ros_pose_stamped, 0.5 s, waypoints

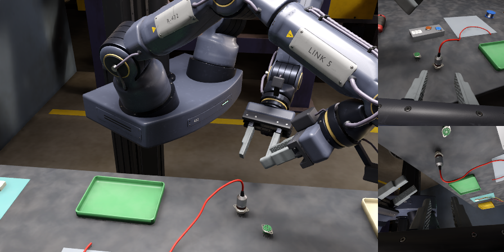R 487 -242 1023, -71 -7 -70, 9 -100 1, 34. L 410 -160 942, 19 -85 -50, -98 -22 1, 45. Camera 701 -742 1405, -54 66 -52, 77 64 0
right_pose: {position: {x: 0.4868, y: -0.2418, z: 1.0230}, orientation: {x: 0.922, y: 0.038, z: -0.384, w: 0.023}}
right_gripper: {position: 0.0336}
left_pose: {position: {x: 0.4099, y: -0.1596, z: 0.9417}, orientation: {x: 0.677, y: -0.539, z: 0.389, w: 0.315}}
left_gripper: {position: 0.0454}

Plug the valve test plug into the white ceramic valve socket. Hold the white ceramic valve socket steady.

finished: true
